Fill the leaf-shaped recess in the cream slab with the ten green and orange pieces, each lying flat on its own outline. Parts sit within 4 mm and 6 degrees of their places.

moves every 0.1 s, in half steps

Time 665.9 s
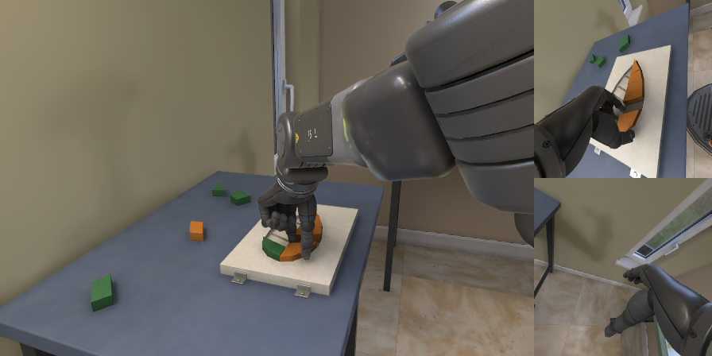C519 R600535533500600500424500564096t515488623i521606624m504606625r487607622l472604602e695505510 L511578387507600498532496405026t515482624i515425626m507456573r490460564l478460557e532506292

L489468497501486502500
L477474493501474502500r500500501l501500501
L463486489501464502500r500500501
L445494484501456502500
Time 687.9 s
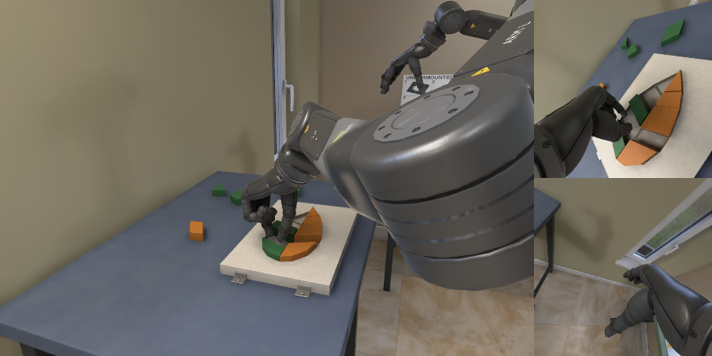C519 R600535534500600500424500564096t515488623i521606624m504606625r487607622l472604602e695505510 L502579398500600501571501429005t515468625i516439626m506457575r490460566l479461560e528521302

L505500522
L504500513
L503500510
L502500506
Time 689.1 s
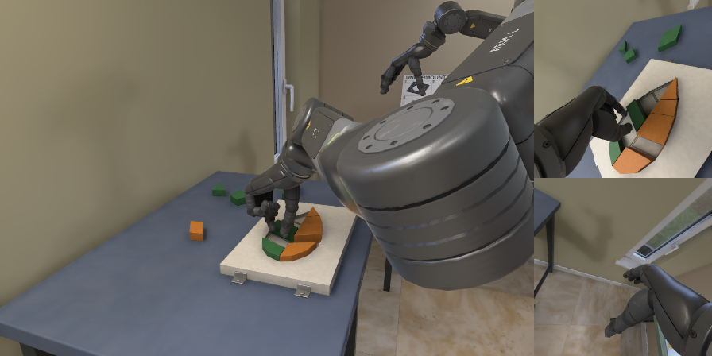C519 R600535534500600500424500564096t515488623i521606624m504606625r487607622l472604602e695505510 L503577401500600501571501429005t515468625i516439626m506457575r490460566l479461560e526523305

L497472497
L497476499
hold
hold
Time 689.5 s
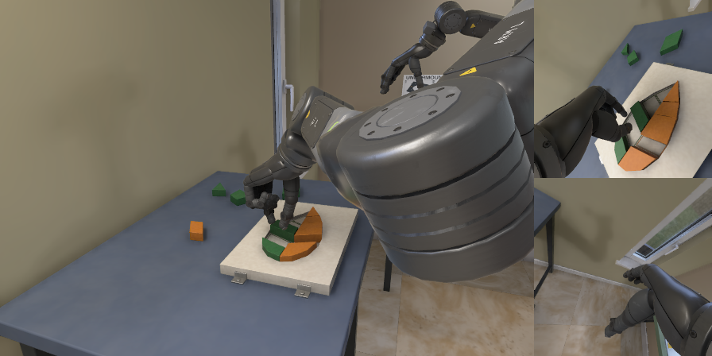C519 R600535534500600500424500564096t515488623i521606624m504606625r487607622l472604602e695505510 L503574401499600501571501429005t515468625i516439626m506457575r490460566l479461560e526521304

L500500500
hold
L496498508t499504500i499496500
L491494518500498500500t500509500i499490500
L482492537t500514500i499485500
L475494559500498500500t500517500i500482500
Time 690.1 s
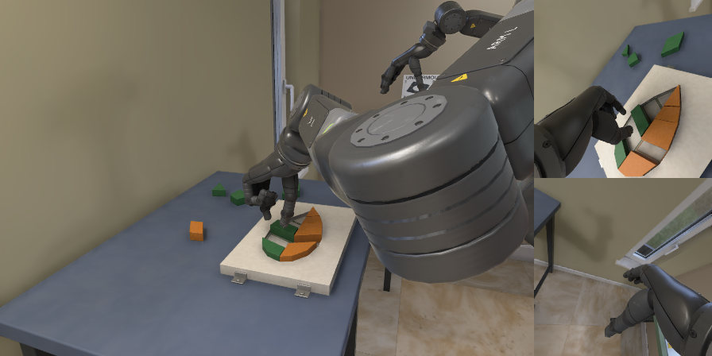C519 R600535533500600500424500564096t515488623i521606624m504606625r487607622l472604602e695505510 L502573403500600501571501430013t515473625i515433626m506457575r490460566l479461560e524523307

L465498581500498500500t500514499
L458500598
L455500609501496502500
L454498613t500501500e466528616
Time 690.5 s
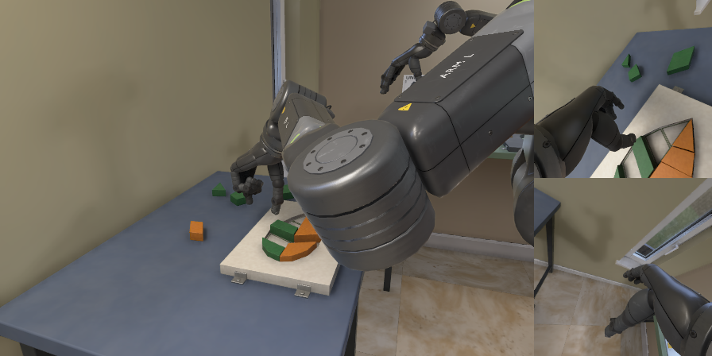C519 R600535534500600500424500564096t515488623i521606624m504606625r487607622l472604602e695505510 L495573421500600501572501431037t515489624i515418626m506457575r490460566l479461560e518532324

L454500613
L452500612501498502500
L456506604
L460514593503496501500
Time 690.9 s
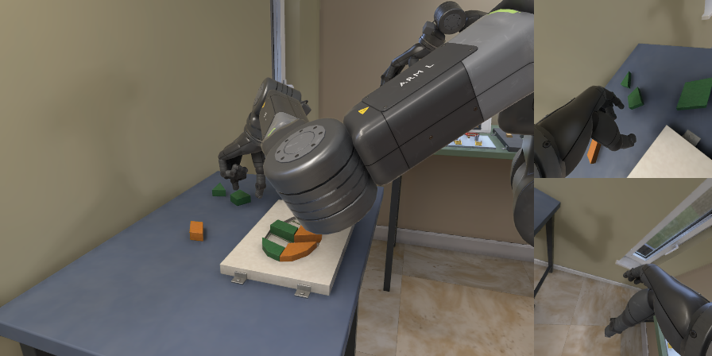C519 R600535534500600500424500564096t515488623i521606624m504606625r487607622l472604602e695505510 L486573442499600500573501432037t515489624i515418626m506457575r490460566l479461560e514535347

L469518573
L479520551
L486512530
L493508511
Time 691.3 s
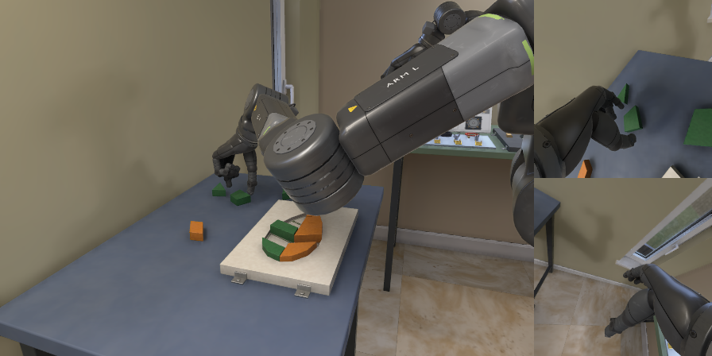C519 R600535534500600500424500564096t515488623i521606624m504606625r487607622l472604602e695505510 L482577454499600501574501433037t515489624i515418626m506457575r490460566l479461560e514536358

hold
L499500498
hold
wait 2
L501498497
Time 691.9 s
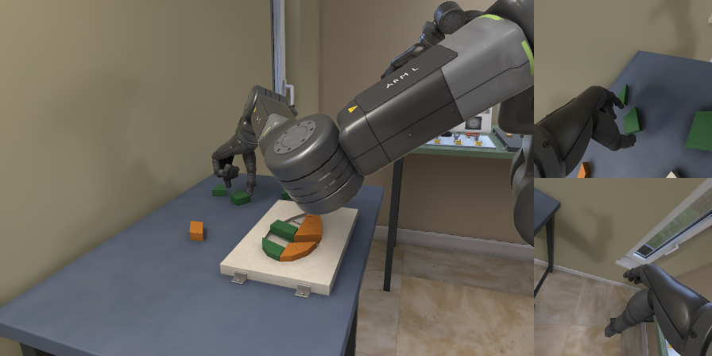C519 R600535534500600500424500564096t515488623i521606624m504606625r487607622l472604602e695505510 L481577454499600501574502433037t515489624i515418626m506457575r490460566l479461560e514536359

L501498496
hold
hold
hold
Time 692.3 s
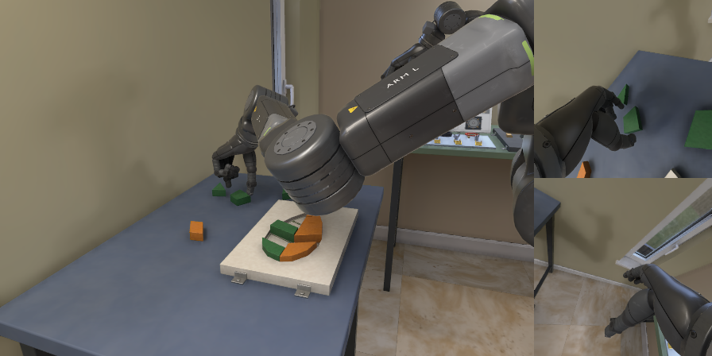C519 R600535534500600500424500564096t515488623i521606624m504606625r487607622l472604602e695505510 L481577454499600501574502433037t515489624i515418626m506457575r490460566l479461560e514536358

L499510498t500497500i500502499
L499520498t500495500i500504499
L499526498t500495500i500504500
L499520498t500496500i500505500
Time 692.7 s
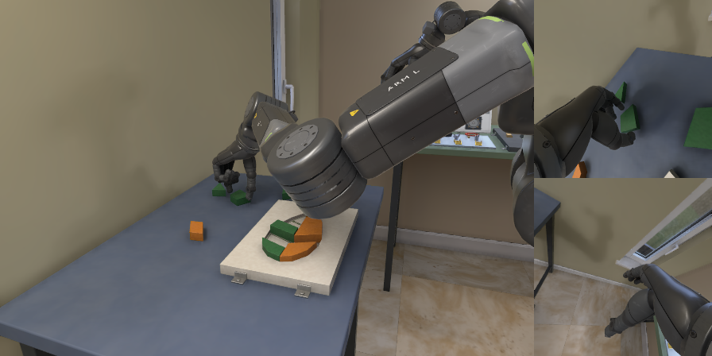C519 R600535534500600500424500564096t515488623i521606624m504606625r487607622l472604602e695505510 L481581454499600501574502433031t515485624i515421625m506457575r490460566l479461560e515537358

Lt500496500i500505500
L499504498i500505500
Lt500496500i500505500
L499500498t500496500i500504500
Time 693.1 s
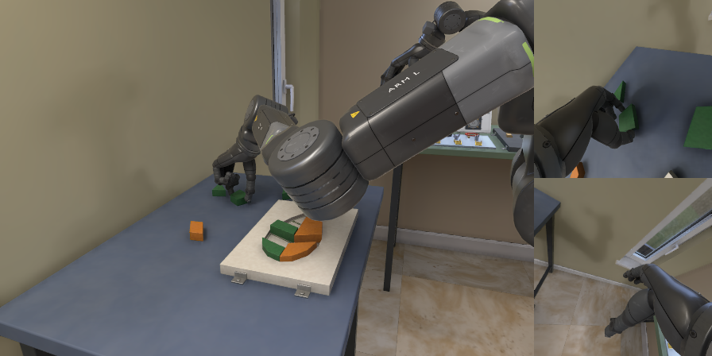C519 R600535534500600500424500564096t515488623i521606624m504606625r487607622l472604602e695505510 L481582454499600502574502433024t515481624i515427625m506457574r490460566l479461560e515538358

Lt500496500i500499500
L499498498t500497500i500503500m500500499r500500499l500500499
L499490498t501493499i501508499m500500497r500500497l500500498
L499480498t501492498i501512498l501500497
L501462497501508502500i501510498m500500497r500500497
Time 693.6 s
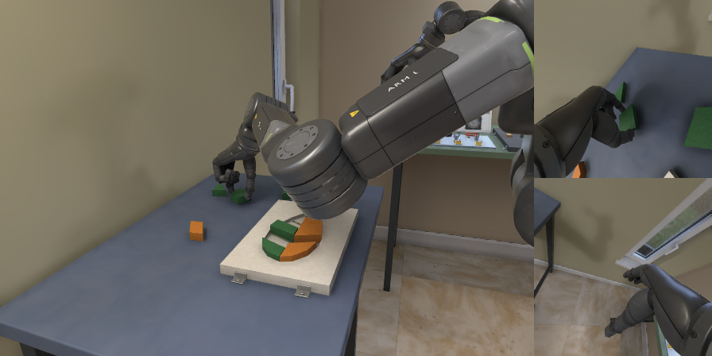C519 R600535534500600500424500564096t515488623i521606624m504606625r487607622l472604602e695505510 L481580454499600501574502433023t515480624i515428625m506457572r490460564l479461558e515537358

L503450495503520501500t500489498i501511498m500500497r500500497l501499497
L505446490503532501500m500500497r500500497e479468473
L507454483503540501500m500500497r500500497l501499498
L510468480503544501500m500500497r500500497l500500498
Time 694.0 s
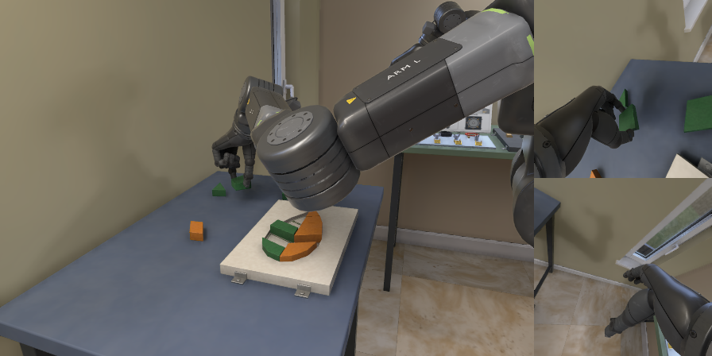C519 R600535534500600500424500564096t515488623i521606624m504606625r487607622l472604602e695505510 L483571452498600503558504419022t515480624i515428625m506457568r490460560l479460555e512533354

L514478477502546499500
L515488476502546499500m500500497r500499497l500500498
L515492476502546499500
L515498476504546499500
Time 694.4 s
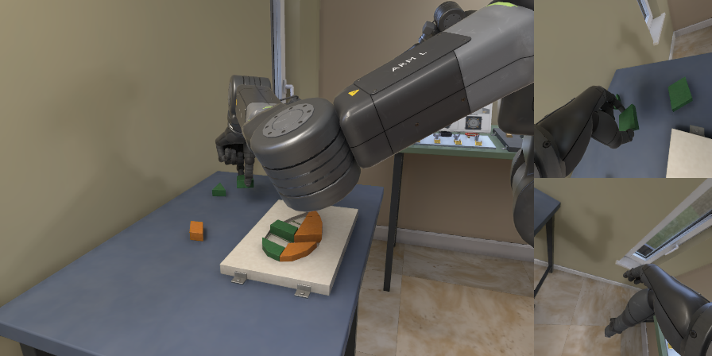C519 R600535534500600500424500564096t515488623i521606624m504606625r487607622l472604602e695505510 L486569448499600505532505405022t515480624i515428625m506457565r490459557l479460553e510529347

L515498474504546499500m500499498r500499499l500499499
L515500474504544499500
L515500474502544499500
L513500475502544499500t501490499m500499499r499499499l500499499
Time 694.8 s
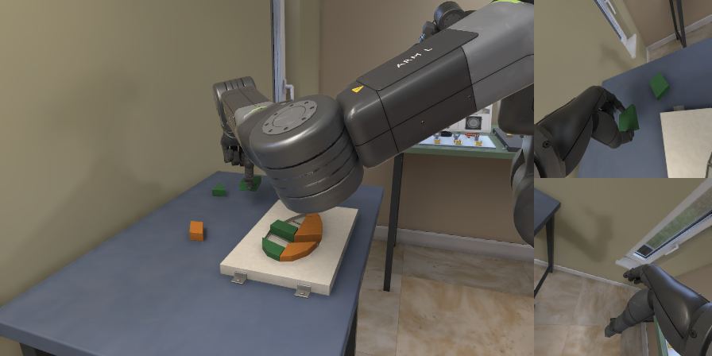C519 R600535534500600500424500564096t515488623i521606624m504606625r487607622l472604602e695505510 L489569444501600507503507400023t515480624i515428625m506456563r490459557l478459552e510528343

L513498475502546499500
L515498476504546499500
L515498474504546499500
L515498474501546497500
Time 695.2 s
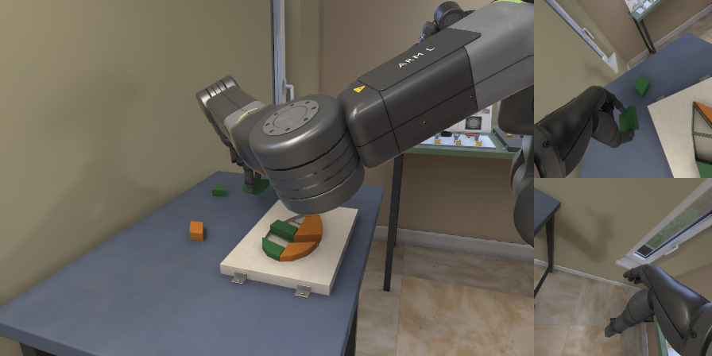C519 R600535534500600500424500564096t515488623i521606624m504606625r487607622l472604602e695505510 L492569439503600508474509404023t515480625i515428625m506455563r490458556l478458551e510528342

L515498474501546497500
L515498476501546497500
L515500476502546499500
L514498477501546497500
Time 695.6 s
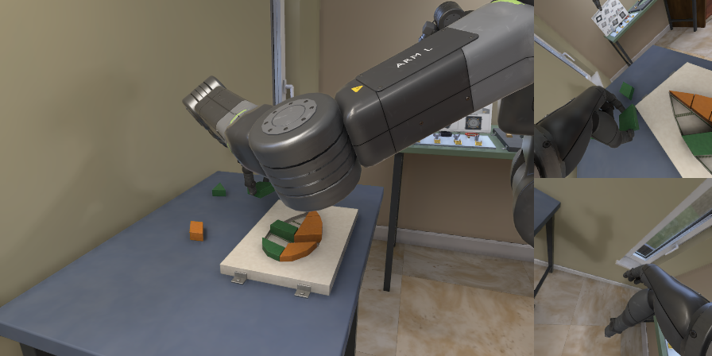C519 R600535534500600500424500564096t515488623i521606624m504606625r487607622l472604602e695505510 L495569435506599508447510416023t515480625i515428625m506455563r490458556l478458551e510528343

L515498476501546497500
L515498476501546497500
L515500476501546497500
L514498477501544497500e492488521
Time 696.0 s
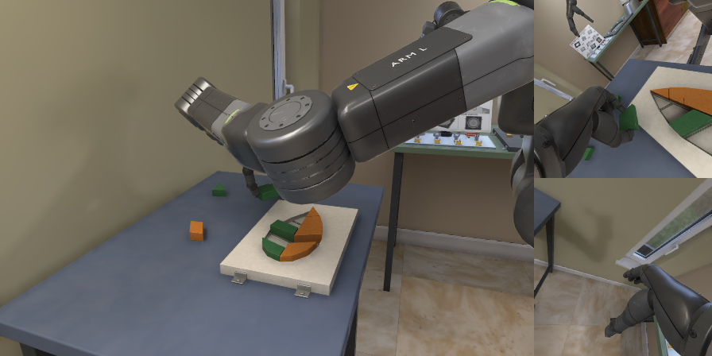C519 R600535534500600500424500564096t515488623i521606624m504606625r487607622l472604602e695505510 L498569431510599506425512435023t515480625i515428625m506455563r490458556l478458551e509527347

L514498477501544497500
L515498476501546497500
L515500476499546496500
L515498476499546496500
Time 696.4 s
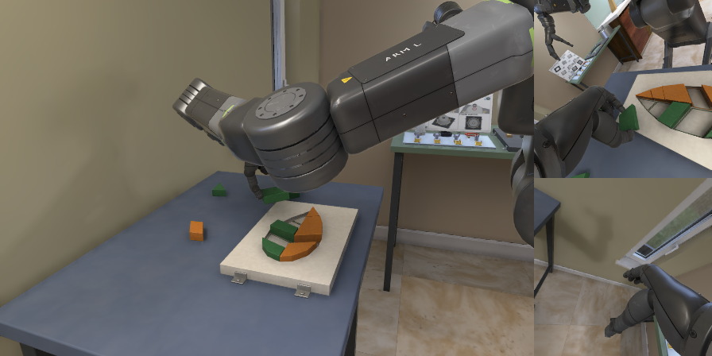C519 R600535534500600500424500564096t515488623i521606624m504606625r487607622l472604602e695505510 L501569426513599503409513460023t515480625i515428625m506455563r490458556l478458551e508526352

L516498478499544498500
L515498476499546498500
L515498476499544498500
L515498476499546496500e492480521
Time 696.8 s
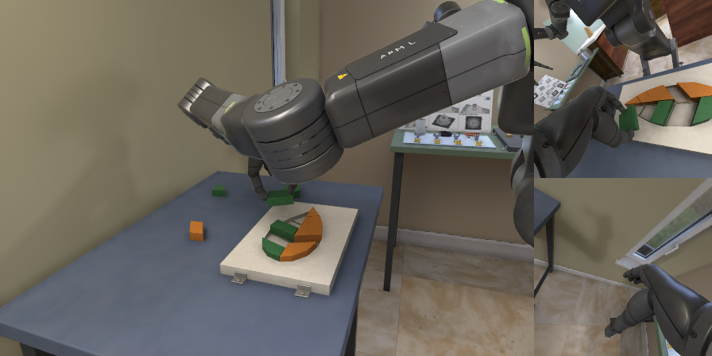C519 R600535534500600500424500564096t515488623i521606624m504606625r487607622l472604602e695505510 L504569423515599500402514484023t515480625i515428625m506455563r490458556l478458551e508525356

L515498476499544496500e487466517
L516498478499546498500e484456516
L516498478499544498500e486458515
L516498478499546498500t502489498r500499500e487458519
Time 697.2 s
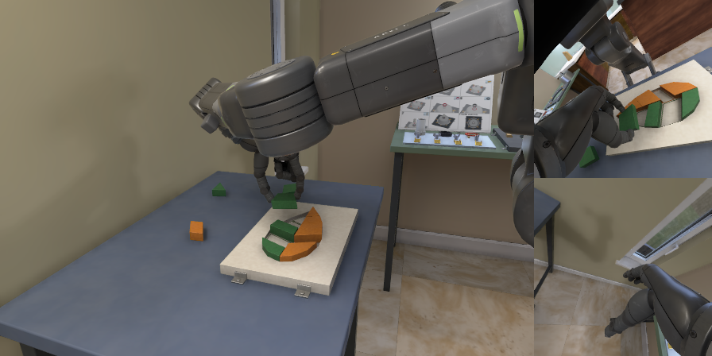C519 R600535534500600500424500564096t515488623i521606624m504606625r487607622l472604602e695505510 L507569418515599494403516517023t515480625i515428625m506455563r490458556l478458551e505518359

L515498476499546496500e489458518
L514504479499546496500e491460524
L511510482499544496500e494462527
L508514487499536498500e495468529
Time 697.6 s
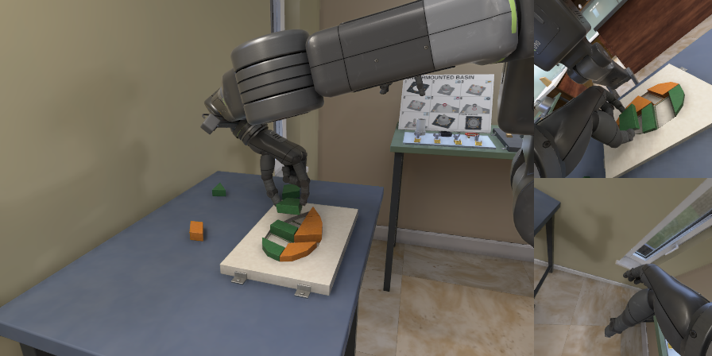C519 R600535534500600500424500564096t515488623i521606624m504606625r487607622l472604602e695505510 L510570415515598489412518544023t516480625i515428625m506455563r490457556l478458551e504511363

L505512490497528499500e498474521
L504508492498516501500e499486515
Le500494506
hold
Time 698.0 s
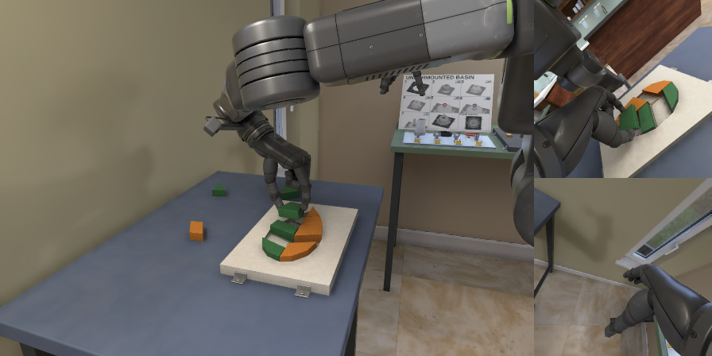C519 R600535534500600500424500564096t515488623i521606624m504606625r487607622l472604602e695505510 L510572414513598487417518552023t516480625i515428625m506455563r490457556l478458551e503507366

hold
L499500498501502497500
L500504500501502496500e500498513
L501508502500504494500e501494516
L499508504500504494500t500489498e503494516
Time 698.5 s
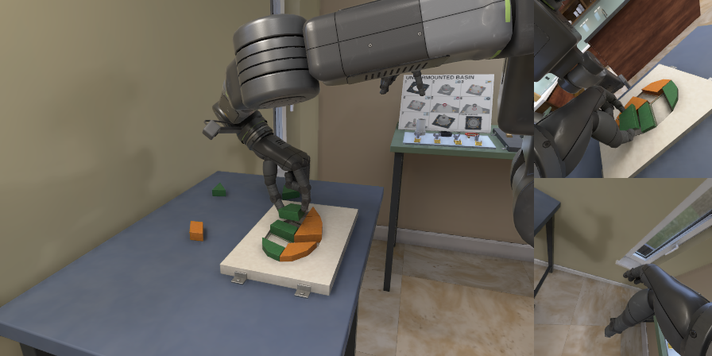C519 R600535534500600500424500564096t515488623i521606624m504606625r487607622l472604602e695505510 L510573414516598487418521554023t516480625i515428625m506455563r490457556l478458551e503507368

L501508502500504494500e503498516
L500508500
L499510498
L499510498
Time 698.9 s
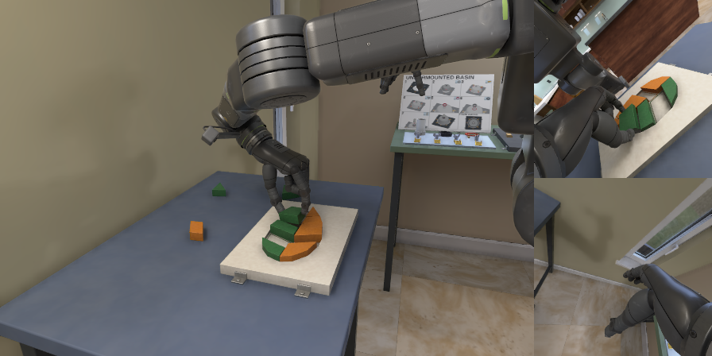C519 R600535534500600500424500564096t515488623i521606624m504606625r487607622l472604602e695505510 L511575414518597486419523555023t515480625i515428625m506455563r490457556l478458551e504507370

L499510498
L499508498
L499508498
L499508498
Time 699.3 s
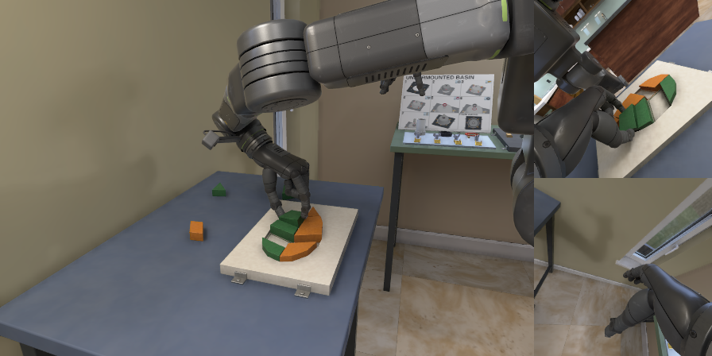C519 R600535534500600500424500564096t515488623i521606624m504606625r487607622l472604602e695505510 L510577414518597486419522555023t515480625i515428625m506455563r490457556l478458551e504508370

L499508498
hold
hold
L499498498
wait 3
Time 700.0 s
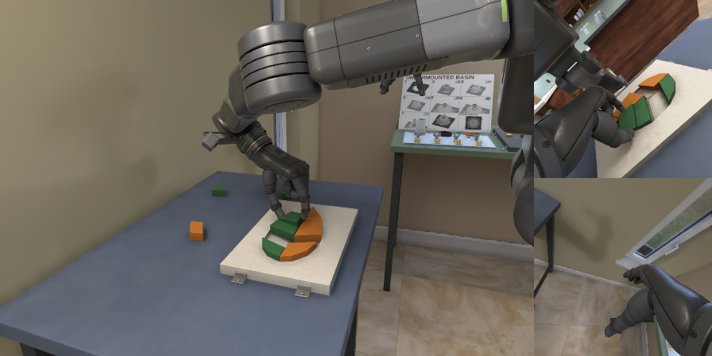C519 R600535534500600500424500564096t515488623i521606624m504606625r487607622l472604602e695505510 L510577414518597486419522555023t515479624i515428626m506455563r490457556l478458551e504509370

Lt500491498i501509498
Lt500496499i500504499
Lt500501500i500499500
hold
Lt500502500i500498500
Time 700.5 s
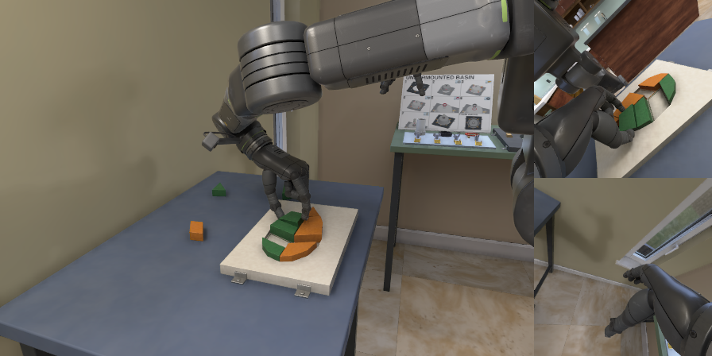C519 R600535534500600500424500564096t515488623i521606624m504606625r487607622l472604602e695505510 L510577414518597486419522555025t515481624i515426626m506455563r490457556l478458551e504509370

Lt500503500i500498500
L499500498t500505500i500495500m500500501
Lt500506500i500495500m500501505r500502504l500500503
Lt500506500m500502507r500501504l501502505
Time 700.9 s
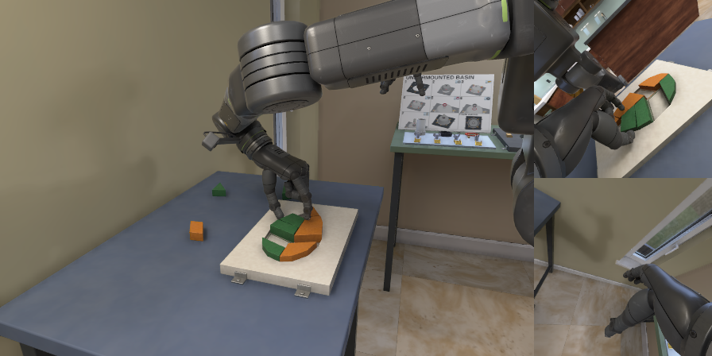C519 R600535534500600500424500564096t515488623i521606624m504606625r487607622l472604602e695505510 L510577414518597486419522555030t515483624i515421626m506456566r490458558l478458553e504509370

Lt500506500m500502508r500502507l500501503
Lt500506500m500500506l501502505
L499494498m500499504r500501505
L499488496t499506501r500500502
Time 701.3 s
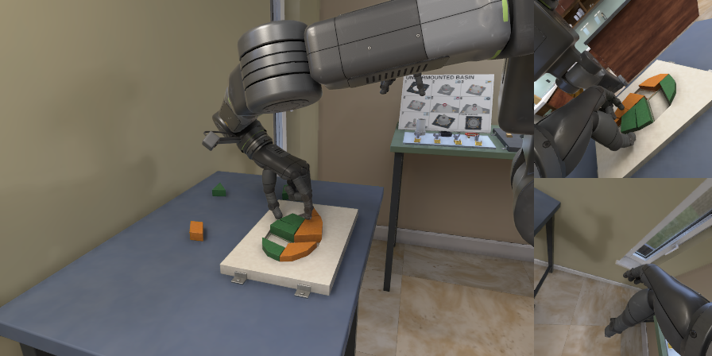C519 R600535534500600500424500564096t515488623i521606624m504606625r487607622l472604602e695505510 L511577414518597486419522555035t515488624i515420626m506456573r490460565l479461558e504509370

L499480496t499503501m500500502r500500502l500500502
L499476498t500498500
L501480497t500496500
L501488497t500496500
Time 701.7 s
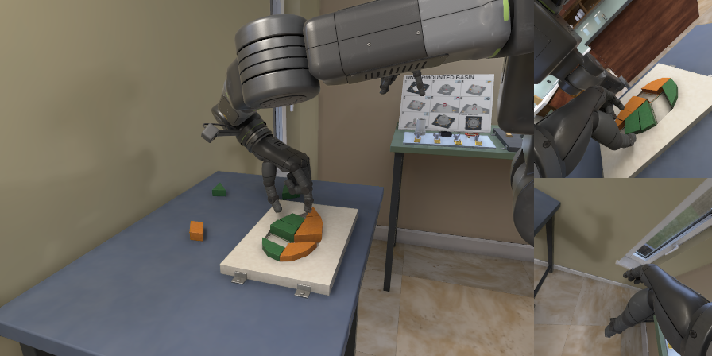C519 R600535534500600500424500564096t515488623i521606624m504606625r487607622l472604602e695505510 L511573414518597487419522555034t515488625i515420626m506456574r490460566l478461559e504507369

hold
Lt500499500
hold
L497500499500498500500t500505500i500495500
L495498497503490501500
L488498495503480501500
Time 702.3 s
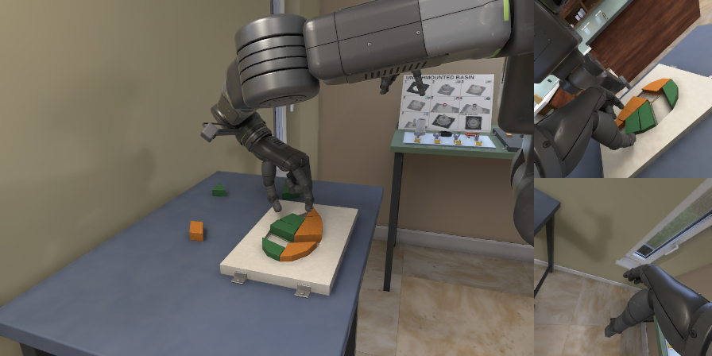C519 R600535534500600500424500564096t515488623i521606624m504606625r487607622l472604602e695505510 L510573414518597487419522554036t515488625i515418626m506456574r490460566l478461559e503507369

L481498493503468503500
L473498496501462504500
L467498496501458504500e497496470
L463498497501456504500e496494474
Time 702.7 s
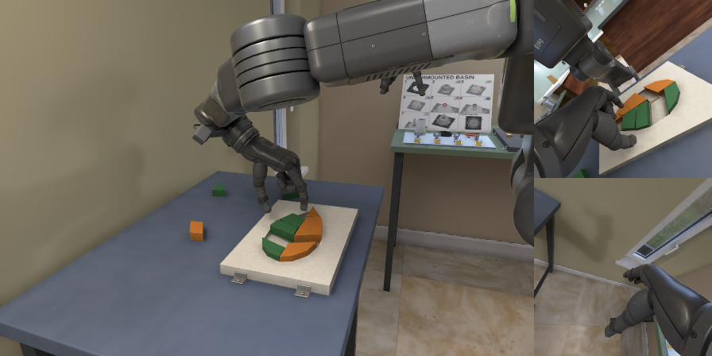C519 R600535534500600500424500564096t515488623i521606624m504606625r487607622l472604602e695505510 L506573414518598492408520534040t515491625i515416625m506456574r490460566l478461559e503507363

L461498496503456503500
L461498496503456503500
L461500496502456506500
L463500497500456506500
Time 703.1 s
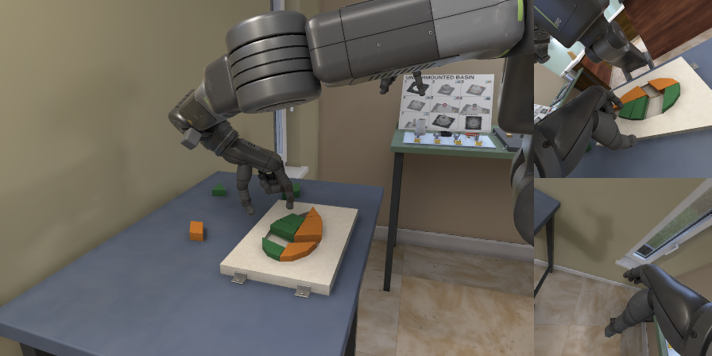C519 R600535534500600500424500564096t515488623i521606624m504606625r487607622l472604602e695505510 L500573414518598498402518510040t515491625i515416625m506456574r490460566l478461559e502507358

L461498498500456506500
L461498496501458504500
L461498496501458504500e499494471
L463500497499458504500
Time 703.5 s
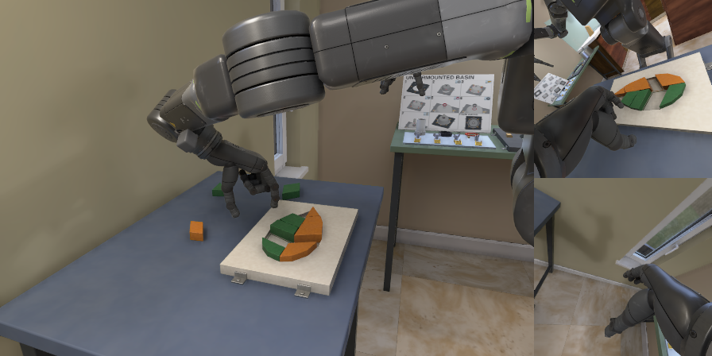C519 R600535534500600500424500564096t515488623i521606624m504606625r487607622l472604602e695505510 L491573414514599503403514479040t515491625i515416625m506456574r490460566l478461559e502507352

L463500497499456504500
L463498497499456504500
L461498498499456504500
L461498498499456504500
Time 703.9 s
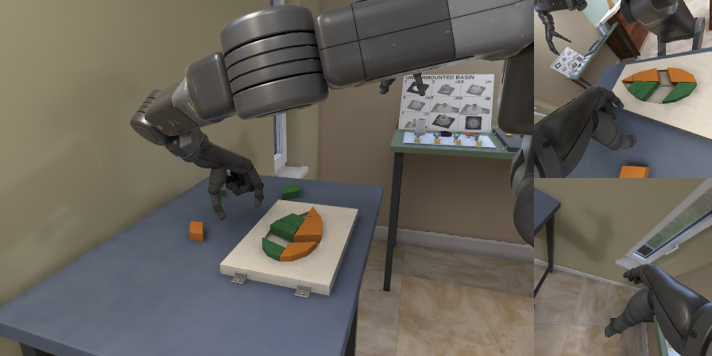C519 R600535534500600500424500564096t515488623i521606624m504606625r487607622l472604602e695505510 L484573414510599505413511452040t515491625i515416625m506456574r490460566l478461559e503506347

L461500498497456505500
L463500497497456505500e502490472
L463498497497458505500
L461498498497458505500
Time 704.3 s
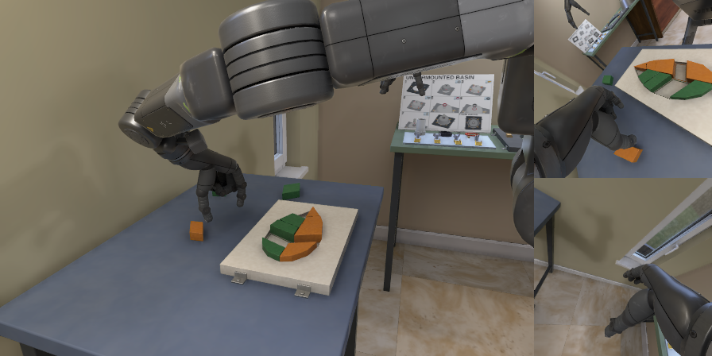C519 R600535534500600500424500564096t515488623i521606624m504606625r487607622l472604602e695505510 L477573413506600505430508429040t515491625i515416625m506456574r490460566l478461559e503505342

L462498500497458503500
L462500500497456503500
L462502500499456503500
L463506497497456503500
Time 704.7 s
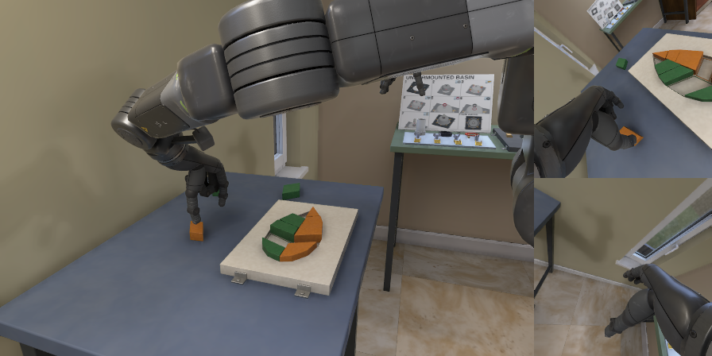C519 R600535534500600500424500564096t515488623i521606624m504606625r487607622l472604602e695505510 L471573414503600504449505414040t515491625i515416625m506456574r490460566l478461559e504505338

L468512498497456503500e503492482
L475518500497460503500
L481518500497466503500
L487514500499476503500
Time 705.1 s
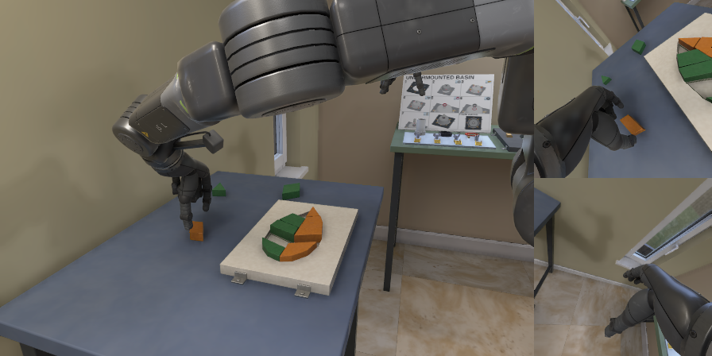C519 R600535534500600500424500564096t515488623i521606624m504606625r487607622l472604602e695505510 L464576413500600503476503403040t515491625i515416625m506456574r490460566l478461559e504504335

hold
L497502499500496500500
hold
hold
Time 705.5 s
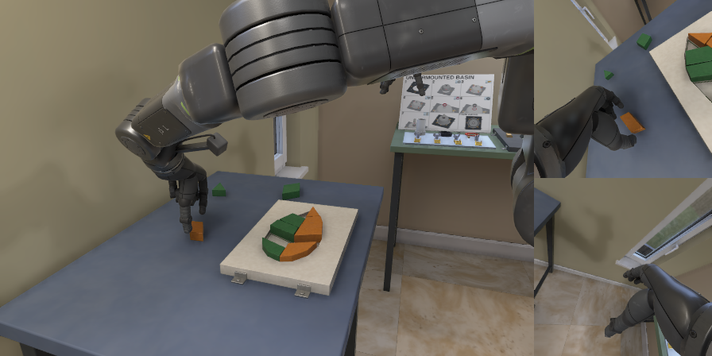C519 R600535534500600500424500564096t515488623i521606624m504606625r487607622l472604602e695505510 L464577413500600502482502402040t515491625i515416625m506456574r490460566l478461559e504504335

L499510498t500499500i500501500
L499520498500498500500t500496500i500505500
L499526498
L497522499t500496500i500505500
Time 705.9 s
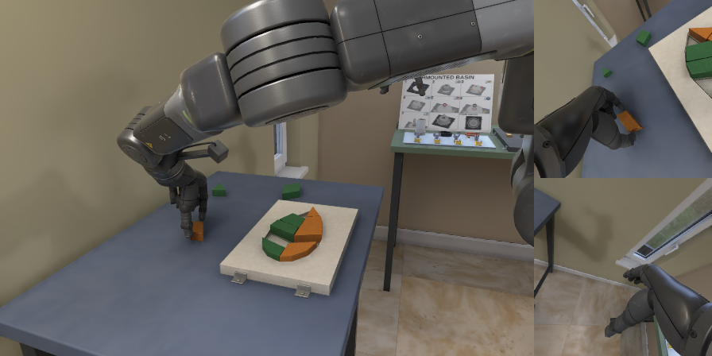C519 R600535534500600500424500564096t515488623i521606624m504606625r487607622l472604602e695505510 L463581413500600502483502402034t515488625i515420626m506456574r490460566l478461559e504506335

Lt500497500i500505500
L500504500t500497500i500505500
Lt500497500i500505500
Lt500496500i500506500
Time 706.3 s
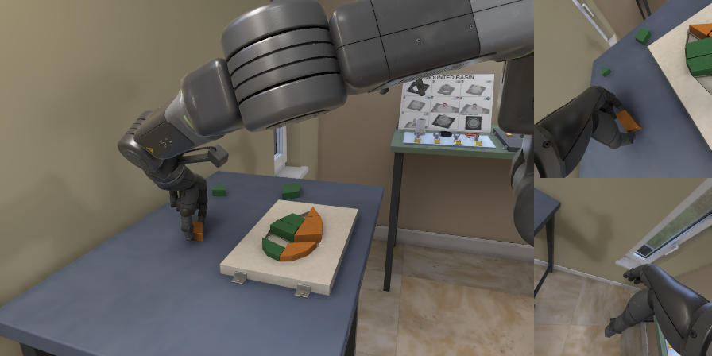C519 R600535534500600500424500564096t515488623i521606624m504606625r487607622l472604602e695505510 L463582413500600502483502402028t515484625i515425626m506457574r490460566l478461559e504507336

Lt500496500i500505500
L499498498t500499500i500502500
L499490498t501494499i501505499m500500499r500500499l501500499
L499480498500498500500t501490498i501510498m500500497r500500497l501500497
L503464497500490500500t501489498
